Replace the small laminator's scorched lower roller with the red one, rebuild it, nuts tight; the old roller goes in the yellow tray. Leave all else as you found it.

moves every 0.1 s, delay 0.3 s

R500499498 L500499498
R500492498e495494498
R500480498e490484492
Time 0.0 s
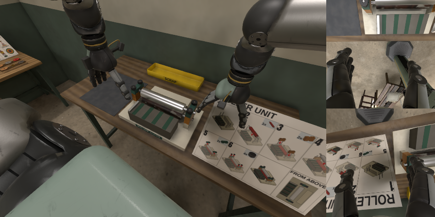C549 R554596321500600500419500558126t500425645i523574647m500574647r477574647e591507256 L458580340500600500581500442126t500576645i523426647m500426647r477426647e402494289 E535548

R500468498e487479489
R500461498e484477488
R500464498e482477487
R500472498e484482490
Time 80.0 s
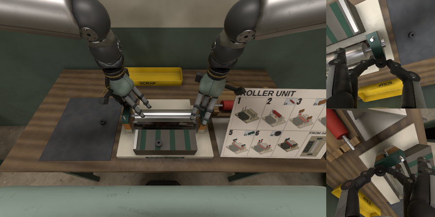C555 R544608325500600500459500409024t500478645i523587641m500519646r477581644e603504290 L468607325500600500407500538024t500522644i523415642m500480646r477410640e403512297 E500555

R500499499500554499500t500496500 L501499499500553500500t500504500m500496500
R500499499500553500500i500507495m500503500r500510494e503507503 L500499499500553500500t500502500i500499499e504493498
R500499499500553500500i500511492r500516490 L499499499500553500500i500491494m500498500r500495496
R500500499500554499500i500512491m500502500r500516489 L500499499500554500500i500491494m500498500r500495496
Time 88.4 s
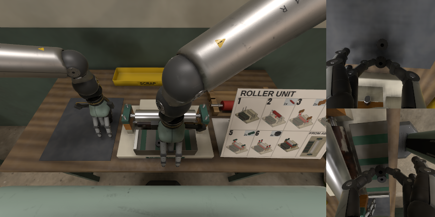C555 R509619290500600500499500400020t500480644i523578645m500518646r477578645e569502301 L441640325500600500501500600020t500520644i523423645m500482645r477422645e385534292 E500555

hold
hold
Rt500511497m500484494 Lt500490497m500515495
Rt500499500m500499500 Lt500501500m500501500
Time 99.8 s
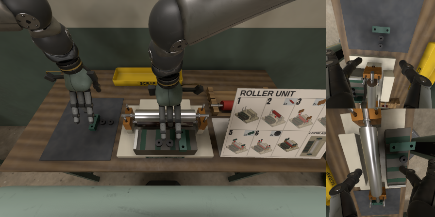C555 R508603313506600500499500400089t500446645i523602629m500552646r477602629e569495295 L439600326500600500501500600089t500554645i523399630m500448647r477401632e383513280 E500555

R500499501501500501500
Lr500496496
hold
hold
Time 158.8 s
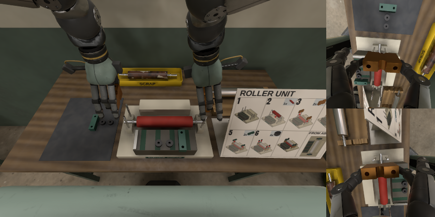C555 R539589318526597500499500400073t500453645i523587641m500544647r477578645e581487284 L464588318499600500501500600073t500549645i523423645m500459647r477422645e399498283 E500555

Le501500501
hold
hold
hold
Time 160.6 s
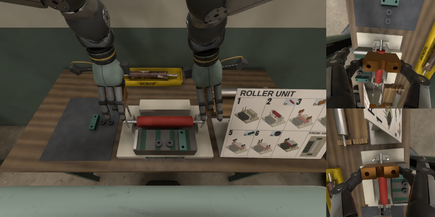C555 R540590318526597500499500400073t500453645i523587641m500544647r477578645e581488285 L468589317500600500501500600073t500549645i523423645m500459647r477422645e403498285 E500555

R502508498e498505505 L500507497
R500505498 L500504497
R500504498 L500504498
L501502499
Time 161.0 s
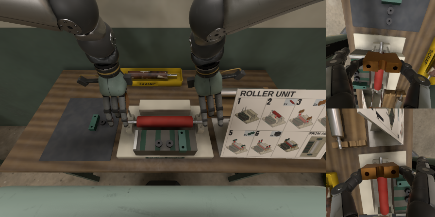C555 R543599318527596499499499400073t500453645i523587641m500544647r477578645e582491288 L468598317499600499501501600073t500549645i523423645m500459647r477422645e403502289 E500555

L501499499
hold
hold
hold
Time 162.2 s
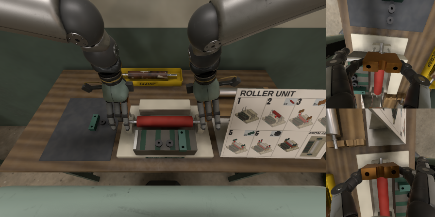C555 R543605318527596499499499400073t500453645i523587641m500544646r477578645e581494292 L468604317499600500500500600073t500549645i523423645m500459647r477422645e404504292 E500555

R499502501t500528496m500456487 L498502500
R498502501 L497502501
R501502499500500500500 L500503498
R504502496 L504503496
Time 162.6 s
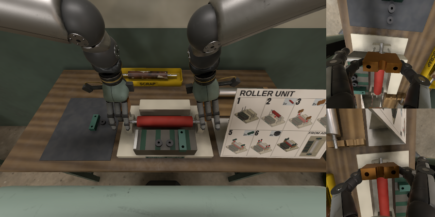C555 R543605318527596499499500400073t500453645i523587641m500544646r477578645e581494293 L468605317499600500501500600073t500549645i523423645m500459646r477422645e404505293 E500555

R504502498 L504502498
R503502501t500527496m500457488 L502502501
R499502499 L499502498
R497502496t500527496m500457488 L497502495
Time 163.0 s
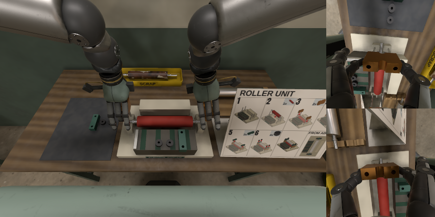C555 R544605318527596499499500400073t500453645i523587641m500543646r477578645e582494292 L468604317499600500500500600072t500549645i523423645m500459646r477422645e404505293 E500555

R499502497m500458488 L498498497
R501502499 L501497498
hold
hold
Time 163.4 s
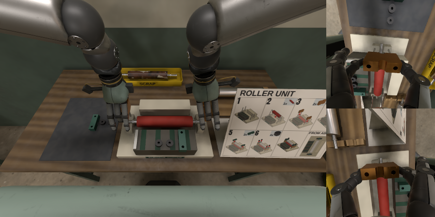C555 R543605318527596499499500400073t500452645i523587641m500543646r477578645e581494292 L467606317499600500500500600073t500549645i523423645m500459647r477422645e403505292 E500555

R499502501 L501497499
R498502502
R501502498
R505502495
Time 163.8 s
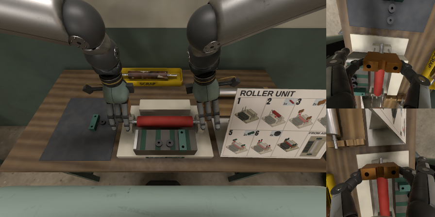C555 R543605318527596499499499400073t500453645i523587641m500544646r477578645e581495292 L468606317499600500500500600073t500549645i523423645m500459647r477422645e404505293 E500555

R505502498
R503502502t500526497m500459489
R498502499
R495502495
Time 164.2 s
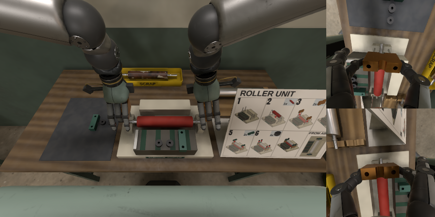C555 R544605318527596499499500400073t500453644i523587641m500544646r477578645e582495292 L468606317499600499501501600073t500549645i523423645m500459647r477422645e404505293 E500555

R498502496
R501501499
R501497500
Rt500528496m500457488
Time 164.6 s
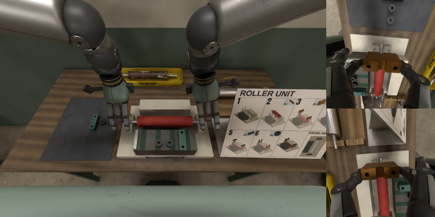C555 R543606317527596499499499400074t500453645i523587641m500544646r477578645e581495293 L468606317499600499501501600073t500549645i523423645m500459647r477422645e403505293 E500555

hold
hold
R500508499e494505505 L500508498
R500519499500500499500e491511511 L500519498
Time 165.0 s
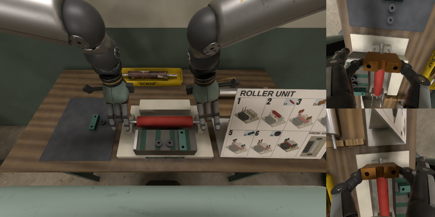C555 R543606318527596499499499400073t500453645i523587641m500544646r477578645e582495293 L468606317499600500501500600073t500549645i523423645m500459647r477422645e404505292 E500555

R500524499e491515514 L500524498500501501500e507511512
R500523499e493514514 L500523498e508511511
R501519499501500500500e494513512 L500519498e506511510
R501515499e494511510 L500515498e505511508
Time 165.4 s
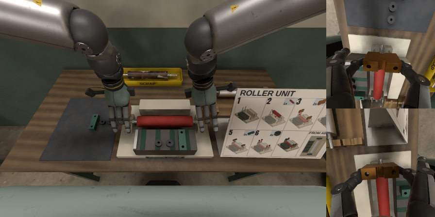C555 R543612318528596498499499400073t500453645i523587641m500544646r477578645e580497295 L468611317499600500501500600073t500549645i523423645m500459647r477422645e404507294 E500555

R500510499e495509507 L500511498e504508506
R500507499e496507505 L500507498e503506504
Re497504503 L500502498e502503503
Le502500500
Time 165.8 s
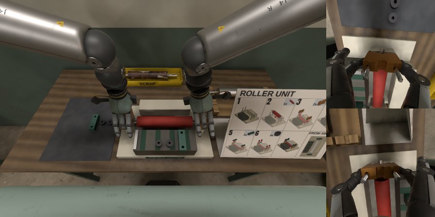C555 R543621318528596499499499400073t500453645i523587641m500544646r477578645e578503300 L468621317498600499501501600073t500549645i523423645m500459647r477422645e406512299 E500555

R501499499500500500500
hold
hold
L500499497500500501500
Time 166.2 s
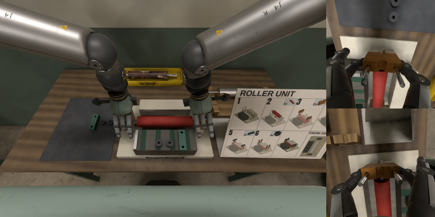C555 R543623318528596499499500400073t500453645i523587641m500544646r477578645e577504301 L468622317498600500501500600073t500549645i523423645m500459646r477422645e407513300 E500555

hold
hold
R501501499t500524497i500499500m500461491r500499500
Rt500509502i500496502m500478499
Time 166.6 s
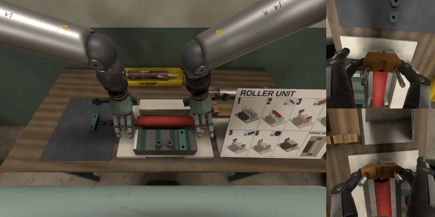C555 R543623318528596499499500400073t500453645i523587641m500544646r477578645e577504301 L468622317498600500501500600073t500549645i523423645m500459647r477422645e407513300 E500555

Rt500492505i500492504m500500504r500497501
Rt500477502i500490504m500519503r500497501
Rt500473499i500491504m500525500
Ri500494502m500522498
R500499498t500490498
Rt500494497m500508498
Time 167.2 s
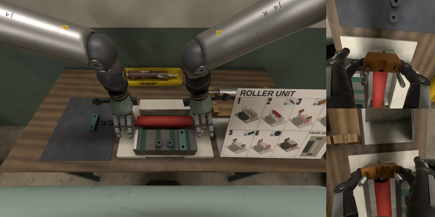C555 R543623318528596499499500400085t500446648i523580644m500549649r477576646e577504301 L468622317498600500501500600073t500549645i523423645m500459647r477422645e407513300 E500555

Rt500497499
R500497498t500498499 L500502498t500476497m500534492
R500493498 Lt500501500m500500501
R501485499
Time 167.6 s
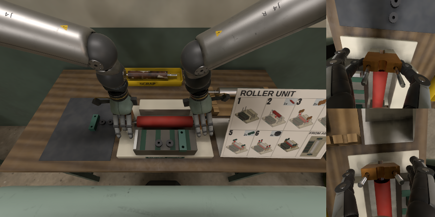C555 R543623318528596499499499400126t500426646i523574647m500571647r477575646e577504301 L468622317498600500501500600073t500549645i523423645m500459647r477422645e407512299 E500555

R501476500 L500501498m500499500
R500469500t500503500i500496500m500496500r500495501 Lt500499500
R500466501t500507500i500493500m500493500r500492501e505481483 Lt500500501i500498499m500499499r500498499
R500467505500500502500t500510500i500490500m500490500r500489500e506483484 L500499498t500504501i500495498m500495500r500495498
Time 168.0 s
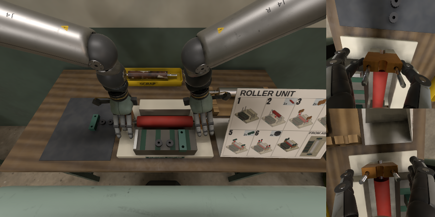C555 R543620318529596499499500400126t500425645i523574647m500574647r477574646e578503300 L468622317498600500501500600077t500552645i523423645m500458647r477422645e407513300 E500555

R500473511500500504500t500511500i500490500m500490500r500489500e509489487 Lt500507500i500486493m500490500r500486492
R501482519500500506500t500509500i500490500m500489500r500490500 L500496499t500508500i500485492r500486492
R503490528500500508500t500507500i500489500m500489500r500490500 L500492500t500505500i500487492r500487491
R505496536500500509500t500506500i500489500m500489500r500489500 L501485500t500501500i500488491r500487491
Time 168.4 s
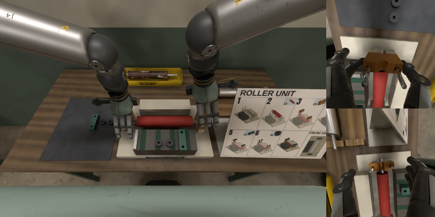C555 R543606319527596500499500400118t500431645i523567647m500567647r477566647e581495293 L468622317498600500501500600080t500554645i523421644m500456647r477421645e407513300 E500555

R510501541500500511500t500506499i500489500m500489500r500489500e522521510 L501477499t500498500i500491493r500490492
R517504542500500511500t500507499i500489500m500489500r500489500e525524510 L500470499i500493494
R525505539500500509500t500508499i500489500m500488500r500489500e524525508 L499466500t500497499r500497497
R533506534500500507500t500509500i500490500m500495500r500496500e523524506 L495467501t500497499i500498498
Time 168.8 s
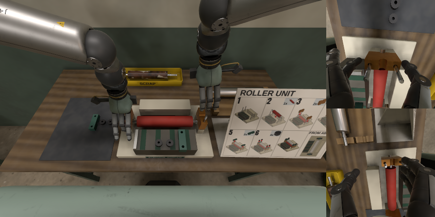C555 R544601331517599499499499400096t500440646i523554647m500554647r477554647e587496291 L467619317498600500501500600095t500560646i523405635m500447647r477405635e407511299 E500555

R539508527500500505500t500509500i500495500m500495500r500495500 L490473502t500497500r500499499
R544508522499500503500t500510500i500497500m500497500r500496500 L483482504t500498500
R546508519t500510500e515518502 L474491506500500499500
R548508516499500500500i500493499m500494499r500495499e513518503 L465500508
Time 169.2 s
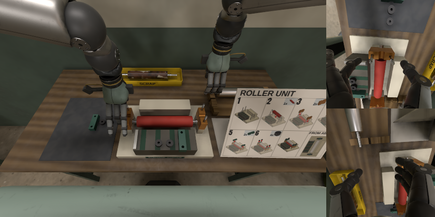C555 R554604349503600498499498400076t500448645i523541647m500541647r477542647e598506294 L466605317498600500501500600092t500557645i523398630m500447647r477398630e403504292 E500555

R549509515498500500500t500499500i500499500m500499500r500499500e507514504 L460506510500500499500
R549509515t500501500e502510505 L457513509
R547511515499500500500t500502500e500512507 L457520507
R545514513e500520512 L459527505500500500500
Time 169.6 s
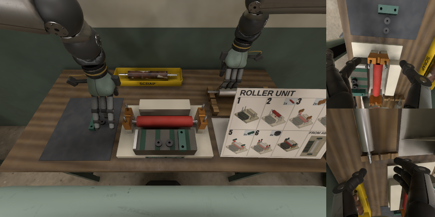C555 R575608358500600496500496400063t500458645i523538647m500538647r477538647e605513294 L456601320499600500501500600091t500555645i523398629m500447647r477398629e395505285 E500555

R540517512499500499500e498522512 L464533503
R533519509 L468537501e480531497
R523518506 L472537499e482532498
R514515503500500500500e497517509 L476533498e486527498
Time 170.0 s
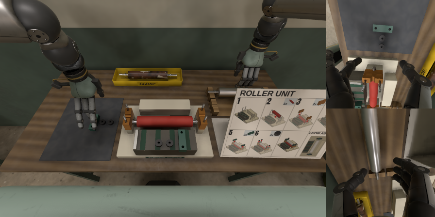C555 R596613364499600493500493400061t500459645i523538647m500538647r477538647e607519297 L438609325500600499501501600091t500555645i523398629m500447647r477398629e383513280 E500555

R506510501e498515507 L482526498e490523499
R503506499e498510505 L487519499e493518500
L492512499e496511500
L497505499
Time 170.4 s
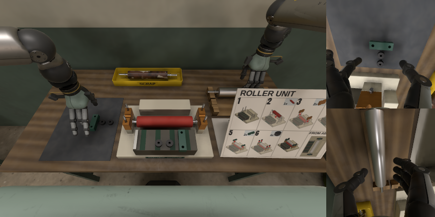C555 R607621367500600492500492400060t500460645i523538647m500538647r477538647e607526300 L425625325500600499501501600091t500555645i523398629m500447647r477398629e375525278 E500555

hold
L500499499
hold
hold
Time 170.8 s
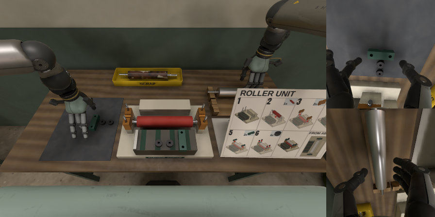C555 R608623368500600492500492400060t500460645i523538647m500538647r477538647e607528300 L421632325500600500501500600091t500555645i523398629m500447647r477398629e373531277 E500555

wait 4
R503512499500501499500 L501508499e500508504
R506524498 L501518499e500516507
R506527498 L500520499
R503523499t500502500i500498500m500498500r500498500e500521506 L500516499t500499500m500501500
R501520499t500505500i500495500m500495500r500495500 L500514498t500495500m500505500
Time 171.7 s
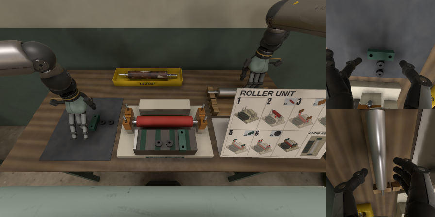C555 R608625368500600492499492400060t500460645i523538647m500538647r477538647e607529301 L421633326500600500501500600091t500555645i523398629m500447647r477398629e373532278 E500555

R501517498t500509500i500491500m500491500r500491500 L500512498t500492500m500508500e500512504
R500509499t500511500i500489500m500489500r500489500 L500506499t500489500m500511500e499508502
Rt500512500i500489500m500489500r500489500 Lt500491500m500505500
R499499499t500510498i500496499m500495499r500495499 Lt500504500m500501500
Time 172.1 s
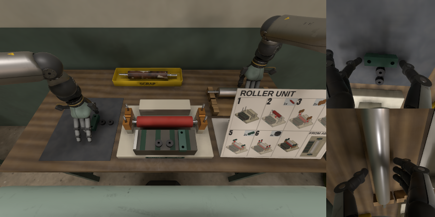C555 R610636367500600491499491400058t500461645i523536647m500536647r477537647e608537302 L421641325500600499501501600089t500554645i523398629m500448647r477398629e373537280 E500555

Rt500525491i500488496m500488496r500488496 Lt500489500i500502502m500524497r500502502
Rt500538481i500481493m500480493r500480493 Lt500471496i500504503m500547487r500504504
Rt500538481i500479493 Lt500457490i500506505m500560474r500506505
Rt500539481i500476493m500476493r500476493 Li500506505m500558475r500506505
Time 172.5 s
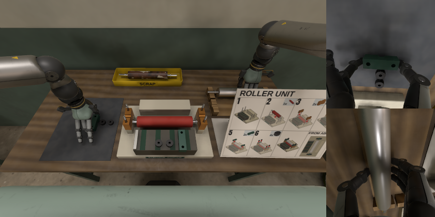C555 R610639367500600492499492400046t500467646i523530647m500530648r477530648e609539303 L421643325500600500501500600077t500549645i523398629m500454647r477398629e373539280 E500555

Rm500475493r500475493 Lt500458489i500506505r500506505
Ri500475493 Lt500462491i500507505m500554479r500506505
Lt500464492i500507504m500552481r500507505
Lt500467494i500507504m500550483
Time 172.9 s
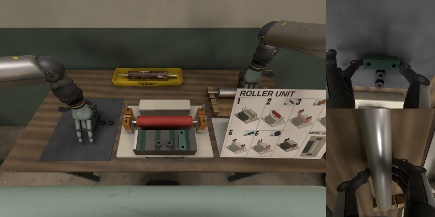C555 R610639367500600492499492400043t500470644i523530646m500531646r477531647e608539302 L421643325500600500501500600073t500548645i523403633m500457646r477403634e372539280 E500555

Lt500468494i500507504m500548484
Lt500469494i500506504m500547485r500504502
Lt500469495i500506503m500546486r500504502
Lt500470495i500506503r500505503
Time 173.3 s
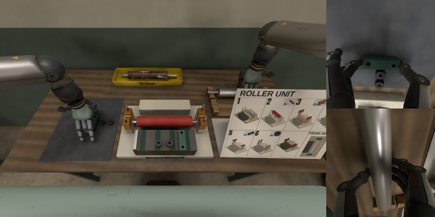C555 R610639367500600492499492400043t500470644i523530646m500530647r477531647e609539302 L421643325500600500501501600073t500547645i523411639m500457647r477410639e372539280 E500555

Li500506503m500545486r500505503
hold
hold
R500493499 L500494499
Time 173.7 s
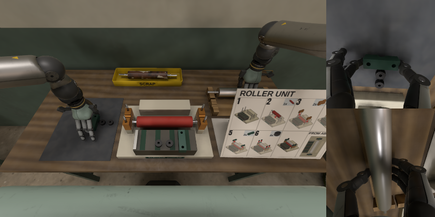C555 R610639367500600492499492400043t500470644i523530646m500530647r477531647e608539302 L421643325500600499501501600073t500548645i523418643m500457647r477415642e372539280 E500555

R499488499 L500489499
R498477498 L502481499
R497467497 L504472498t500464493m500551482
R492458496 L509464498t500457489m500559474
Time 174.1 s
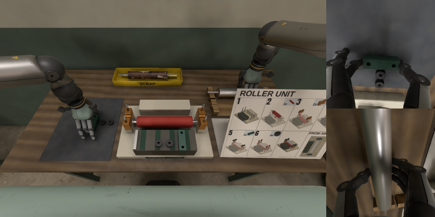C555 R610639367500600491499491400043t500470644i523530647m500530647r477531647e608539302 L421642325500600499501501600073t500548645i523422645m500457647r477418644e372539279 E500555

R485458495 L514459499t500455488m500561472
R476465494 L518457499t500455487m500561471e511478506
R467473491501500500500 L522456499e515470507
R459479489 L524457499e518466507
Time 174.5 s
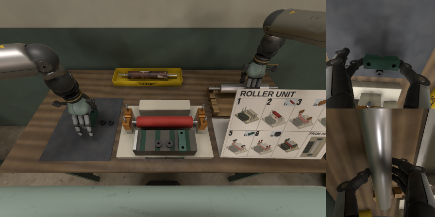C556 R608628367501600492499492400043t500470644i523530647m500530647r477531647e609532300 L423631325500600500501500600073t500548645i523422645m500457647r477418644e372535278 E500555

R454482488501500500500 L526457498e522463506
R451484487 L528461497e523465505
R447484487501499501500e486486504 L531464495e524470507
R447485487501499501500e483485505 L535469493e526471507
